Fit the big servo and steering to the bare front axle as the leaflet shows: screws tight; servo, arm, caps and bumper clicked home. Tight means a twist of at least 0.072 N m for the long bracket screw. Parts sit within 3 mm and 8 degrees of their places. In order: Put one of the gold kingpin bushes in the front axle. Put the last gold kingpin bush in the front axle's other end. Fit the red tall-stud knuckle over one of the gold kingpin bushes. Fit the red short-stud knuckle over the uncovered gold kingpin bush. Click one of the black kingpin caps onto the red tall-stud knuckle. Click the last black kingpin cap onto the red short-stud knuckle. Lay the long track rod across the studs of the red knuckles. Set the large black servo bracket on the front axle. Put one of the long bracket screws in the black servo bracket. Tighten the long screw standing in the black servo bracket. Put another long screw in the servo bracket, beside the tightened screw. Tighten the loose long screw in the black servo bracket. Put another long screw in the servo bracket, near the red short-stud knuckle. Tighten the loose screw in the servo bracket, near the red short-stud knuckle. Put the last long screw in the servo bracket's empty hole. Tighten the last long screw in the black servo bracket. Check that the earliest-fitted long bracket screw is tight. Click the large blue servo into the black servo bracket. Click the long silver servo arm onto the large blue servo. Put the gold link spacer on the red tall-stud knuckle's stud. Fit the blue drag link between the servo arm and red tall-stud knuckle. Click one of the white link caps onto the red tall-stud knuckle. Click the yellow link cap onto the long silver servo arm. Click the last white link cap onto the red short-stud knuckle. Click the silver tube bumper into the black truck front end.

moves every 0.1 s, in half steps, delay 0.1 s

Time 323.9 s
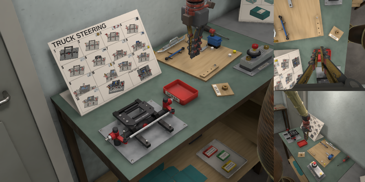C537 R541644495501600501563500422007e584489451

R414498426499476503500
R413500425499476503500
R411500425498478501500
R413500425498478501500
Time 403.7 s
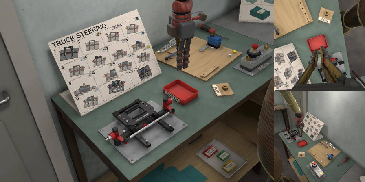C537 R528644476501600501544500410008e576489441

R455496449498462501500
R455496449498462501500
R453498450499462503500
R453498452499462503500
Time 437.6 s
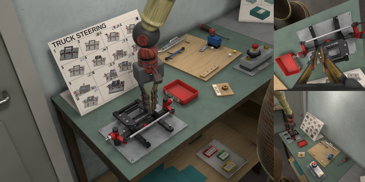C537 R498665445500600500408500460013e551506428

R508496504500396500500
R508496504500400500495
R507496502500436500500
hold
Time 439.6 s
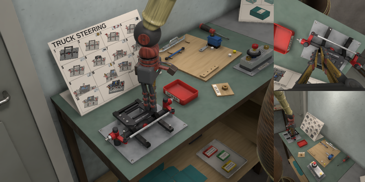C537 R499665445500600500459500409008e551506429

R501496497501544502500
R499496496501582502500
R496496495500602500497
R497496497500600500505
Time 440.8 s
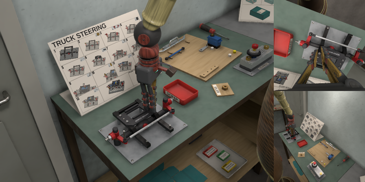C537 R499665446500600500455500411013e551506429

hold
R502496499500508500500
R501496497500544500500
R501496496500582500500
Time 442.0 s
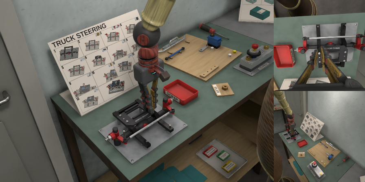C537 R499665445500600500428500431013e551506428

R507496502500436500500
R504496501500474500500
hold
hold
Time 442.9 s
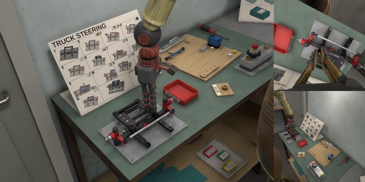C537 R499665445500600500458500409012e551506429

R499496496501582502500
R499496496501602502500
R497496497500598500504
R499496498500564500500
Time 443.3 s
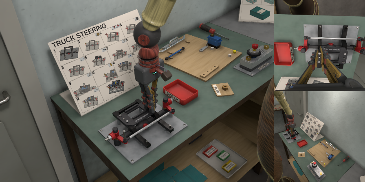C537 R499665445500600500420500440008e551506428

R502496499501518502500
R504496501501460502500
R507498502500416500500
R508498504500396500500
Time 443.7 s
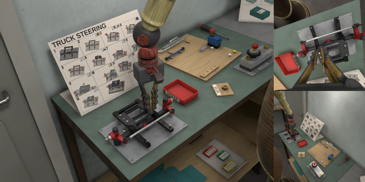C537 R498665445500600500411500453012e551506428

R508496504498400501495
R507496502500436500500
R504496501500476500500
hold
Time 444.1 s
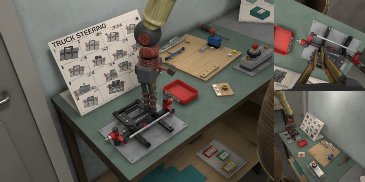C537 R499665446500600500457500410012e552506429

R502496499500510500500
R501496497500544500500
R501496496500582500500
R498496494500602500500
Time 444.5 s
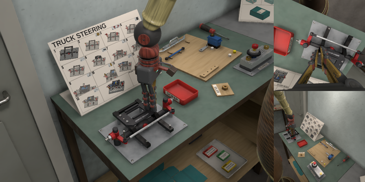C537 R499665445500600500447500415008e551506429

R497496497500600500505
R499496498501564502500
R502496499501518502500
R504496501500460500500
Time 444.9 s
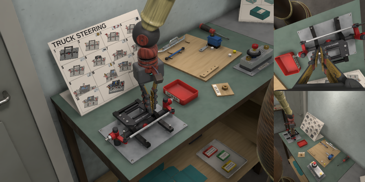C537 R498665445500600500407500463008e551506428

R507496502500416500500
R508498504500396500500
R508498504500400500495
R507496502500436500500
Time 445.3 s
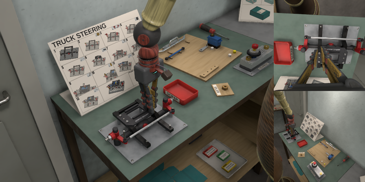C537 R499665445500600500435500424013e551506429

hold
hold
R502496499500508500500
R501496497500544500500
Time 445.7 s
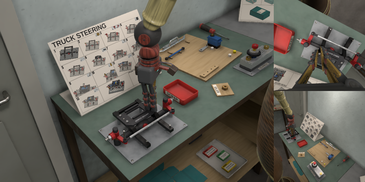C537 R499665445500600500459500409008e551506429

R499496496500582500500
R497496497500602500497
R497496497501600502505
R499496498501564502500
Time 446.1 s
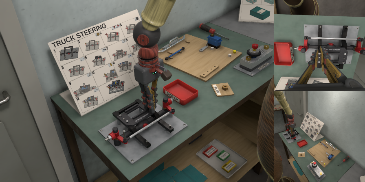C537 R499665445501600500420501440008e551506428

R502496499501518502500
R504496501500462500500
R507496502500416500500
R508498504500394500500
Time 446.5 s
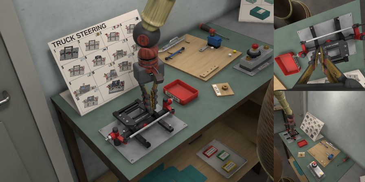C537 R499665445500600500415500447011e551506428

R508498504500400500494
R505496503500436500500
hold
R504496499
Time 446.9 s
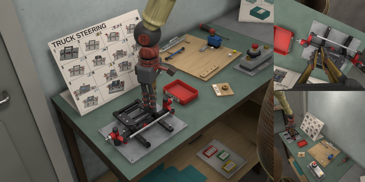C537 R499665446500600500457500410013e551506429

R504496499500508500500
R501496497500544500500
R501496496500582500500
R499496496501602502500
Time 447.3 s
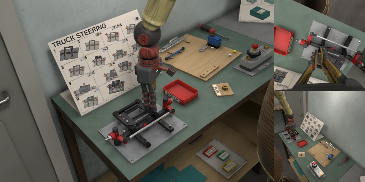C537 R499665445500600500448500415008e551506429

R499496496501600502505
R499496498500566500500
R502496499500518500500
R504496501498460501500
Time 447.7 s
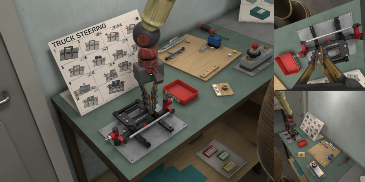C537 R498665445500600500407500463008e551506428

R507496502498416501500
R508496504500396500500
R508496504501400502495
R506496500501436502500
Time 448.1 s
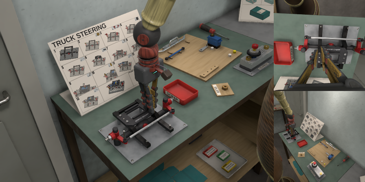C537 R499665445500600500435500424013e551506429

R504496501500476500500
hold
R502498499500508500500
R501498497500544500500
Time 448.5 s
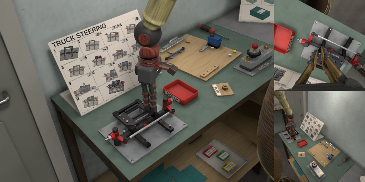C537 R499665446500600500458500409009e551506429

R501498496500582500500
R499496496500602500500
R497496497500600500504
R499496498501566502500
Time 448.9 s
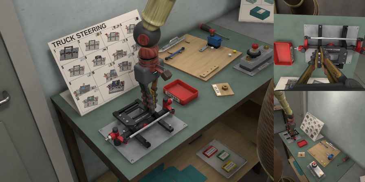C537 R499665445500600500420500439008e551506428

R502496499501520502500
R504496501500460500500
R507496502500416500500
R508496504500396500500
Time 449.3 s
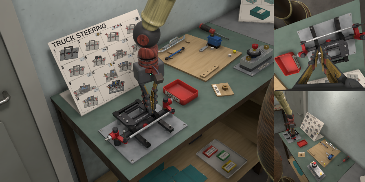C537 R499665445500600500411500454008e551506428

R508496504500400500500
R505496503500434500500
R504498501
hold
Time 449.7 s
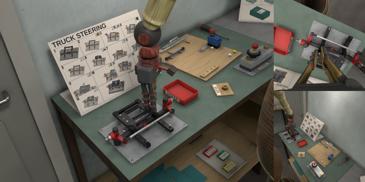C537 R499665446500600500457500410012e551506429

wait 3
R504496499500500500495
hold
R502496499500502500500
R502496499500510500500
R501496497501544502500
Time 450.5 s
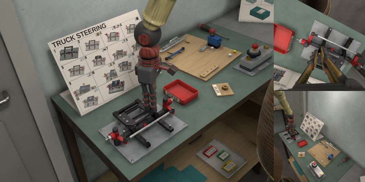C537 R499665445500600500458500409012e551506429

R501496496501580502500
R499496496500600500500
R497496497500600500505
R499496498500566500500
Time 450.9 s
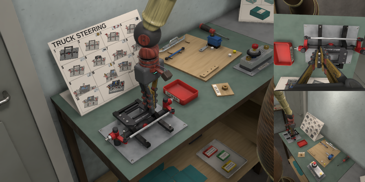C537 R499665445500600500420500439008e551506428

R502496499500518500500
R504496501500460500500
R507496502501416502500
R509496503499396503500
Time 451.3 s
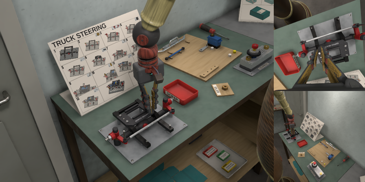C537 R499665445501600500411500454013e551506428

R508496504500400500495
R505496503500436500500
hold
hold
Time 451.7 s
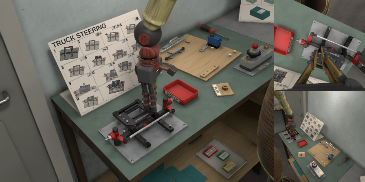C537 R499665446500600500457500410013e551506429

R504496499500508500500
R501496497500544500500
R501496496500582500500
R498498494500602500500
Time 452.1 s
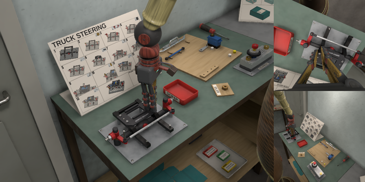C537 R499665445500600500440500420011e551506429

R499498496500598500504
R499496498500564500500
R502496499500518500500
R504496501500462500500
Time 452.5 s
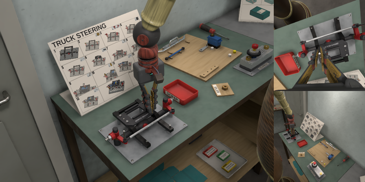C537 R498665445500600500407500463008e551506428

R507496502501416502500
R508496504501396502500
R508496504500400500495
R507498502500436500500
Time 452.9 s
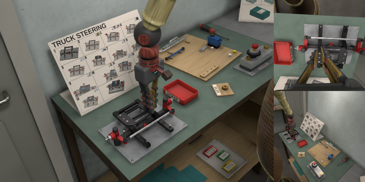C537 R499665445500600500435500424013e551506429

R504498501500476500500
hold
R502496499500508500500
R501496497500544500500
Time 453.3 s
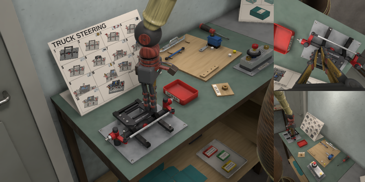C537 R500665446500600500459500409012e551506429

R499496496500582500500
R499496496500602500500
R497496497500600500504
R499496498501566502500
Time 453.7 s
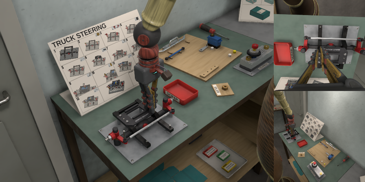C537 R499665445500600500420500439008e551506428

R502496499501518502500
R505496503500460500500
R507496502500416500500
R507496502500396500500
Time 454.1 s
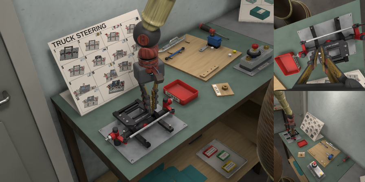C537 R499665445500600500411500454012e551506428

R507496502500400500495
R507496502500436500500
hold
hold
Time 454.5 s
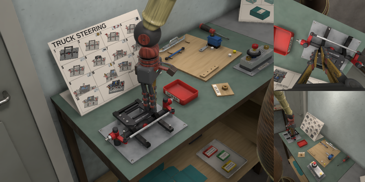C537 R499665445500600500457500410012e551506429

R502496499500508500500
R501496497500544500500
R499496496501582502500
R497496497501602502500
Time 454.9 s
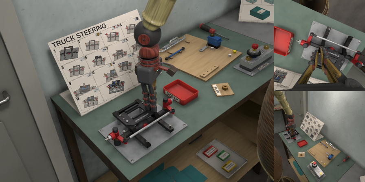C537 R499665445500600500440500420008e551506428

R497496497500600500504
R497496499500564500500
R503496501500518500500
R505496503501460502500
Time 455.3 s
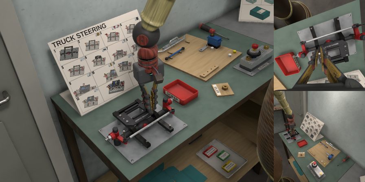C537 R498665444501600500407500463008e551506428

R507496502501416502500
R509496501500396500500
R507496502500400500495
R505498503500436500500
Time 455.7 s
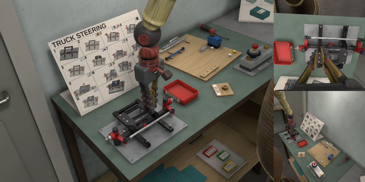C537 R499665445500600500435500424012e551506428

hold
hold
R504496499500508500500
R501496497500544500500
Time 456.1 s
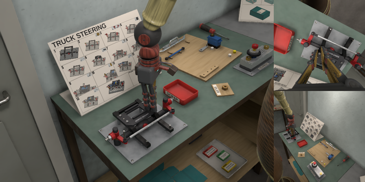C537 R499665445500600500458500409009e551506429

R501496496500582500500
R499496496500602500500
R499496496501600502505
R499496498501564502500
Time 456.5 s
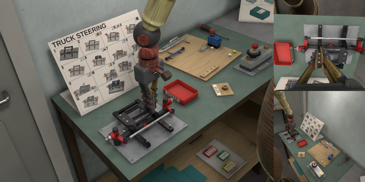C537 R499665445500600500420500440008e551506428

R502496499500518500500
R505496503500462500500
R508496504500416500500
R509496503500394500500
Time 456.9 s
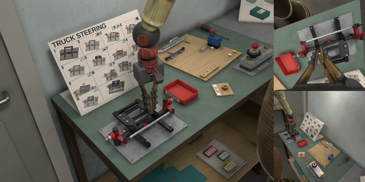C537 R499665445500600500415500447011e551506429

R507496502500398500500
R504496501500436500500
R504496501500476500500
hold
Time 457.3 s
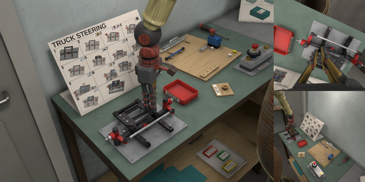C537 R500665445500600500457500410013e551506429

hold
R502496499500502500495
hold
hold
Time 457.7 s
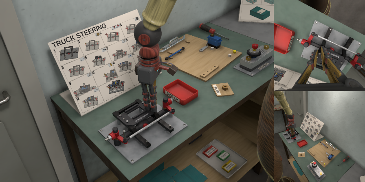C537 R500665446500600500458500409013e551506429

R504496499500508500500
R501496497500544500500
R501496496500582500500
R499496496501602502497
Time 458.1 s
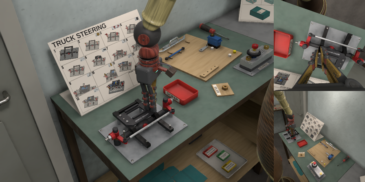C537 R499665445500600500433500426008e551506429

R499496496501600502504
R499496498500564500500
R502496499500518500500
R505496503500460500500
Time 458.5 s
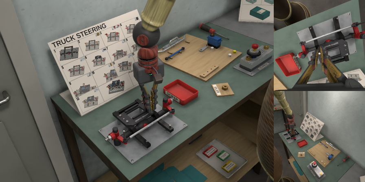C537 R498665445500600500407500464008e551506428

R508496504500416500500
R508496504500396500500
R507496502501400502495
R506496500500436500500
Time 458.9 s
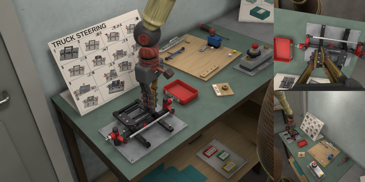C537 R499665445500600500442500419012e551506429

R504496501500476500500
hold
R502498499500508500500
R501498497500544500500
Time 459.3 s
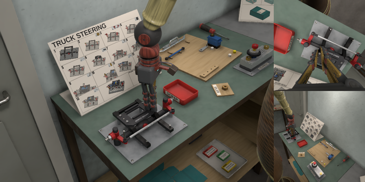C537 R499665445500600500457500410008e551506429

R501496496500582500500
R499496496500602500500
R499496496500600500505
R499496498501566502500
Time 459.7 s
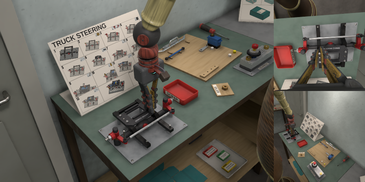C537 R499665445501600500415500447008e551506428

R502496499501518502500
R505496503500460500500
R507496502500416500500
R507498502500396500500
